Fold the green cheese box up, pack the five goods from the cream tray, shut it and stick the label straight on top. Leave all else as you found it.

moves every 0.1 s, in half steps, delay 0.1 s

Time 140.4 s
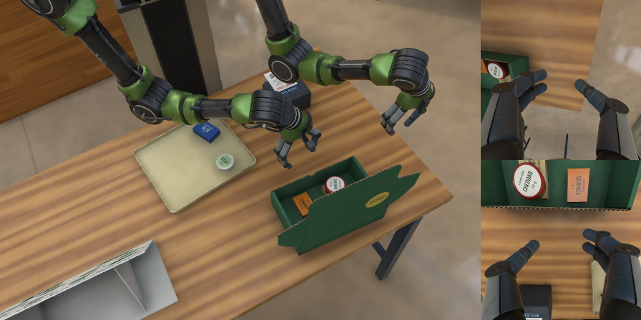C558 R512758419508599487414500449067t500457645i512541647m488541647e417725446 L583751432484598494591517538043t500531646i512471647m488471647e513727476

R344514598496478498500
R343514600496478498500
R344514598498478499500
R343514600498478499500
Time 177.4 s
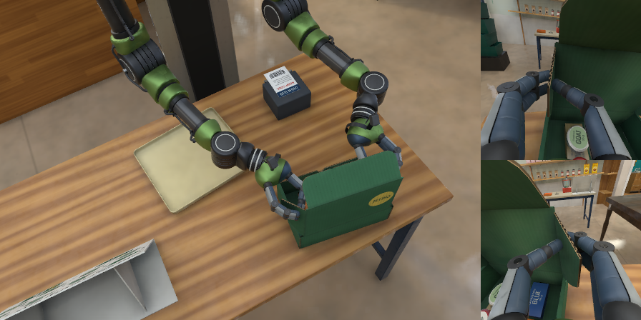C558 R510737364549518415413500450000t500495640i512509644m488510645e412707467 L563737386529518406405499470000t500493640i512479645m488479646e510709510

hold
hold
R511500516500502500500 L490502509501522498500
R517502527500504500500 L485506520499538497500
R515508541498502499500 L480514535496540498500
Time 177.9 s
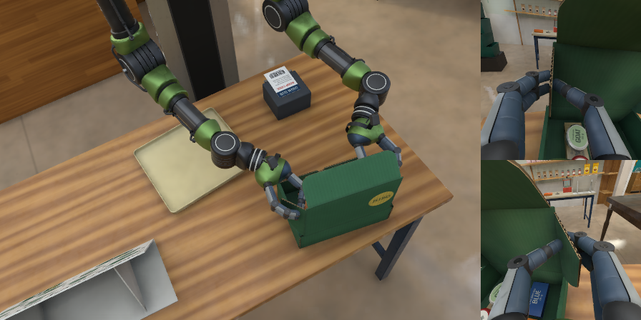C558 R511737365548518414413500451000t500495640i512509644m488510646e412707467 L563737387524518405403499475000t500494640i512478646m488479646e511709509

R504514552497498497500m500486494 L477522547496528500500t500488492
R493524560493496495500 L476534555494514499500
R487532564492498494500 L475546557492506499500
R487542564489502495500 L476556555490500498500
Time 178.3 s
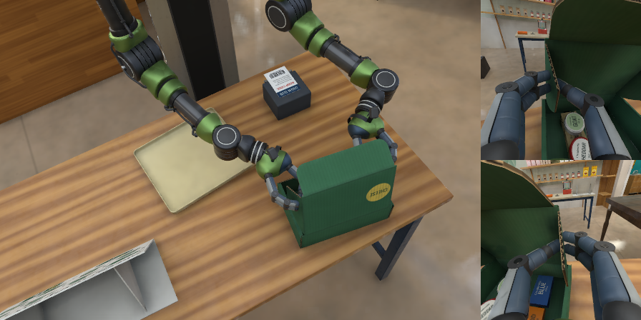C558 R510739373548515414413500451000t500495640i512509644m488510646e410708471 L560740394511514402401500489000t500495641i512477645m488479646e513709509

R486548562489506495500i500486495 L478562549489494500500t500486490i500517496m500513496
R489556556487510494500 L483570545489490500500
R487564551488514493500 L485576539487486499500
R486578546489514495500t500510495m500484492 L487584534487486499500
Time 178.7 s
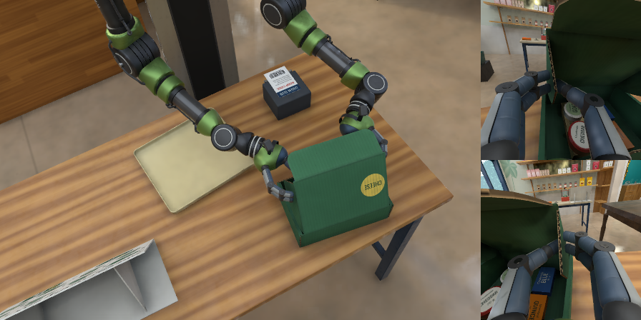C558 R508745381545506411411500455000t500496640i512510645m488512647e407709475 L558749402515506401401500485000t500495641i512477646m488479646e510709512

R487578540491514496500m500483492 L489582530489488500500
R490558528494510499500 L493564521
R492536518 Lt500492495i500515495m500511496
Ri500487494m500486493 L500508504498498499500t500491495
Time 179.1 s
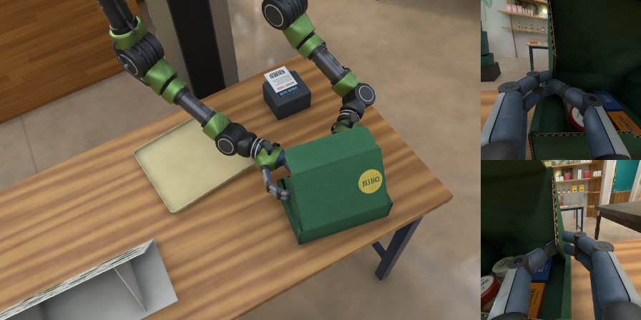C558 R507755387539500408408500461000t500494641i512509645m488510646e410709474 L556761406521500402402500479000t500491638i512480645m488486644e510709512

Rt500512494m500487494
hold
L498498499i500515495m500508497
Lt500495497i500508498m500504499
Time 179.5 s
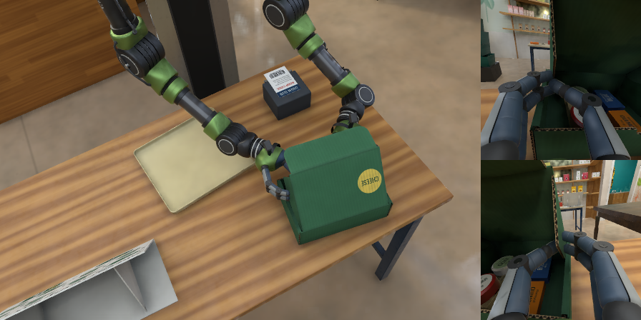C558 R506756387539500408408500461000t500494641i512509645m488510646e410709474 L557761406522500402402500478000t500491639i512481646m488486644e511709511

R498506504 L500498500t500501500i500501500m500501500
R500506504 L502498501t500502500i500499500m500499500
R502506505 L502496501t500503500i500497500m500498500
Rt500513493m500486494 L504486500503500499500t500504501i500496500m500496500
R505504504 L511472496506500501500t500513503i500493500m500493500
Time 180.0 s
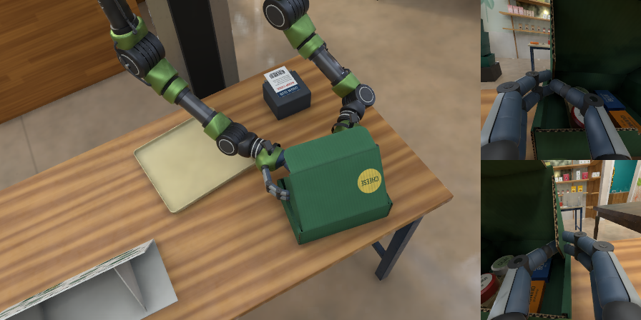C558 R507756387538500408408500462000t500494641i512509645m488510646e410709474 L557761406522500402402500478000t500493639i512478646m488484645e511709511

L516456494508500501500t500517504i500493500m500491501
L519448491508502501500t500520504i500494500m500490502
L519444491508502501500t500515503m500490503
L519446491508502501500t500510502i500501500m500491502
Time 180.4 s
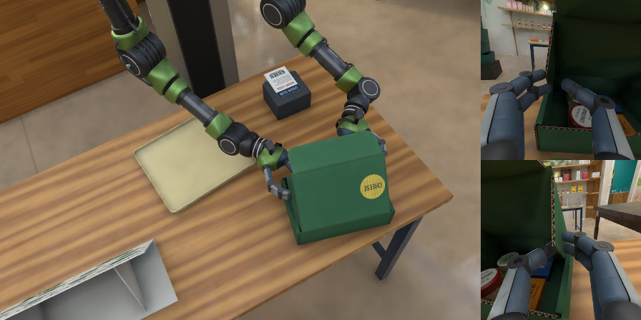C558 R508756387538500408408500462000t500494641i512509645m488510646e411708474 L560755405521504402402500479023t500512644i512469646m488476645e509709513

L514456493508500501500i500504500m500498501
L509472495i500506500m500504500
Li500507501m500508500
Li500507500m500509499
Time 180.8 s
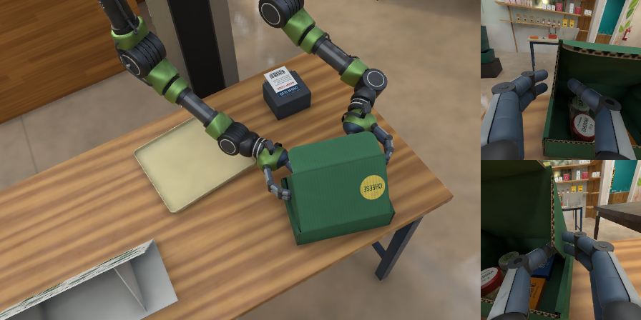C558 R508756387538500408408500462000t500494641i512509645m488510646e411708474 L562748404521509403402500479029t500519645i512473646m488473647e508710514

Rt500515492i500488495m500487494 Li500507500m500507500
hold
Lt500497500i500504500m500503500
L503498493500506500500t500496500i500505500m500505500
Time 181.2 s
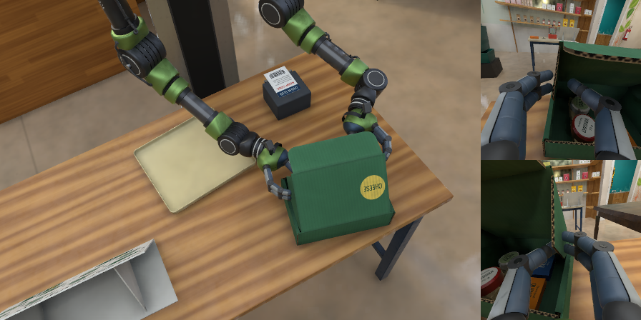C558 R508756387538500408408500462000t500494641i512509645m488510646e411708474 L562748404521509403402500479021t500519645i512480647m488481647e508710514

L510498487500510500500i500505500m500505500
L515498480500514500500t500496500i500505500m500500499
L515500480500512500500t500496501i500505500m500499500
L511498485500510500500t500496500i500505500m500498500
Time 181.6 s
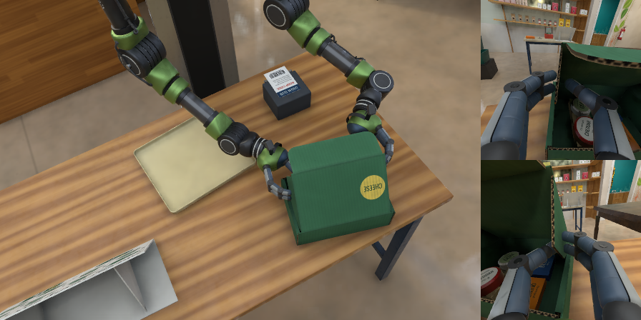C558 R508756387538500408408500462000t500494641i512509645m488510646e411708474 L564748401516509402401500484012t500514645i512486647m488484646e511709511

R497502503 Lt500495500i500505500
Lt500495500i500505500
Lt500495500i500505500
Lt500499500i500501500m500501500
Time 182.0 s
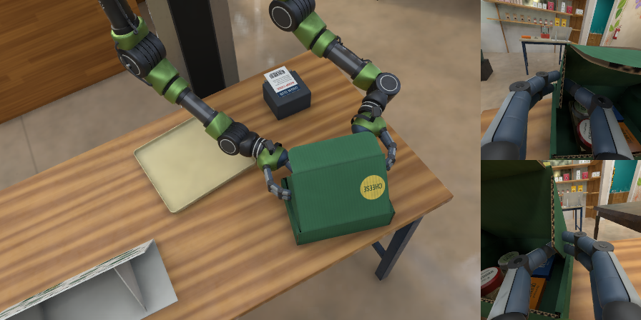C558 R508756387538500408408500462000t500494641i512509645m488510646e411708474 L565748400513509401401500487005t500509646i512491647m488483647e515708508

Lt500492496i500507497m500507498
Lt500485491i500513493m500513495
Lt500480488i500517491m500516493
Rt500516491i500488496m500488495 Lm500511495
Li500518492
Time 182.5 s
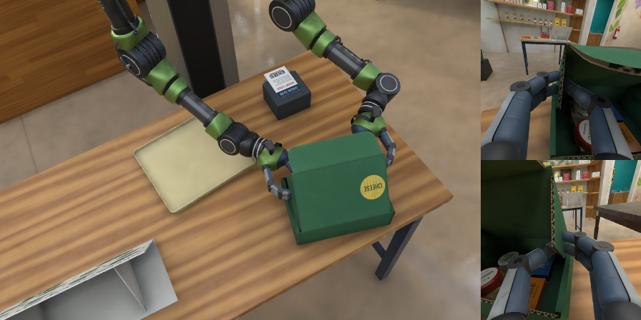C558 R508756387538500408408500462000t500494642i512509645m488510646e411708474 L565748400513509401401500487000t500506644i512492646m488491644e515708508

Lm500509497
Re497508503 L499496502i500518491e497508503
Re491518507 Le493518506
R497500503e484530511 Le491530507
Re481540514 Le489538510
Re478546516 Le487546510
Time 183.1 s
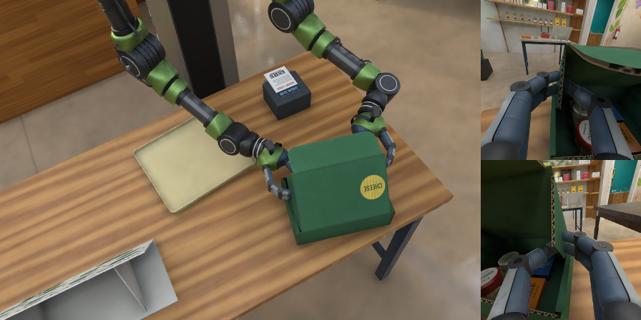C558 R508756388538500408408500462000t500494641i512509646m488510646e410711475 L565748400513509401401500487000t500506644i512492646m488491644e514711509

Re478552516 Le486550511
Re478554516 Le487554510
R497502503e478554515 Le490554509
Re482552512 Le491552507
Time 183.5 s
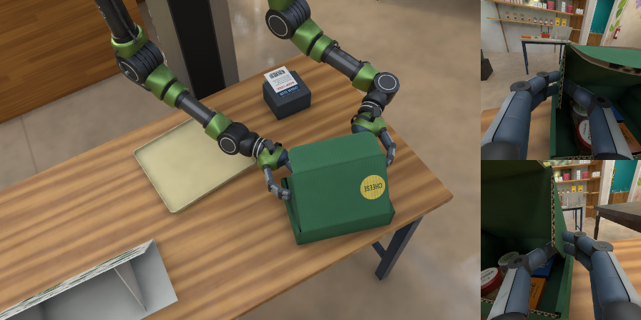C558 R508756388539500408408500461000t500494641i512509646m488510646e406719477 L565748400513509401401500487000t500506644i512492646m488491644e512718511

Re484548511 L499498502e492548508
Re487540510 Le494540504
R497504503e491532507 Le497532503
Re494522504 L499500502
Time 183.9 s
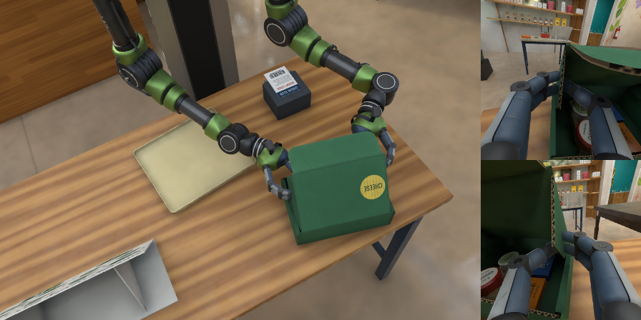C558 R508756388539500408408500461000t500494641i512509646m488510646e403727479 L565748400513509401401500487000t500506644i512492646m488491644e511727512

hold
Rt500516490
L499498502
hold
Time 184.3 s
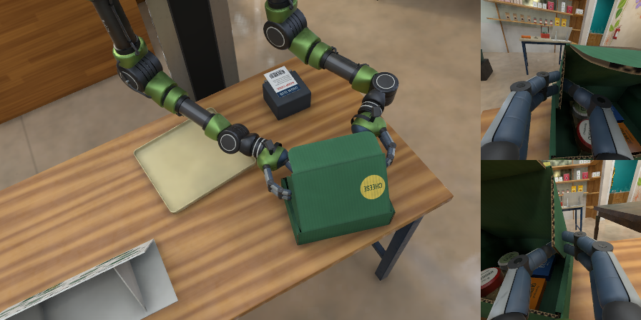C558 R508756388539500408408500461000t500494641i512509646m488510646e403730480 L565748400513509401401500487000t500506644i512492646m488491644e510729512

hold
Rt500512493i500492497m500492497
Rt500504498i500497499m500498499
Rt500499500i500501500m500501500
Rt500498500i500502500m500502500 Lt500482491m500510496
Rt500497500i500503500m500503500
Ri500503500m500504500
Rt500498500i500503500m500503500
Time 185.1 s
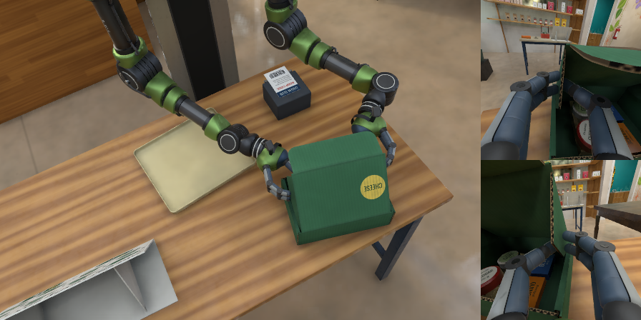C558 R507757388539500408408500461005t500490642i512511646m488513647e403730480 L565748400513509401401500487000t500506644i512492646m488491644e510729512

Rt500498501i500504500m500503500
Rt500496502m500503500
Rt500495503i500503501
Rt500495502
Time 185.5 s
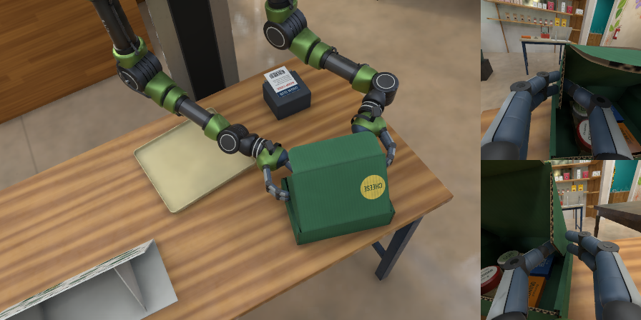C558 R507757388539500408408500461012t500487643i512515646m488516647e402730480 L565748400513509401401500487000t500506644i512492646m488491644e510729512

R497496501
R499490502t500497501i500501500
R499478502502498501500
R501464503504496502500
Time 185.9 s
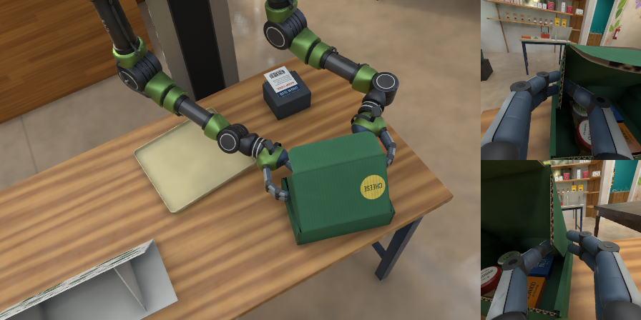C558 R507756388539501408408500461017t500482645i512517647m488517647e402730480 L565748400513509401401500487000t500506644i512492646m488491644e510729512

R499452502504496502500
R499452502504496502500
R497464501
hold
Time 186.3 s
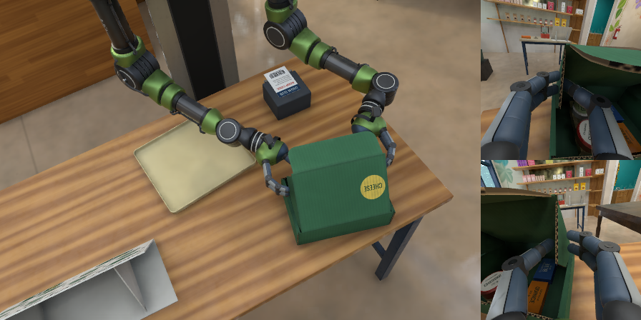C558 R508749388541503409409500459018t500482645i512517647m488517647e401730481 L565748400513509401401500487000t500506644i512492646m488491644e510729512

hold
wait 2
Rt500501500i500499500m500499500
R499498502t500505500i500495500m500495500
R498496499
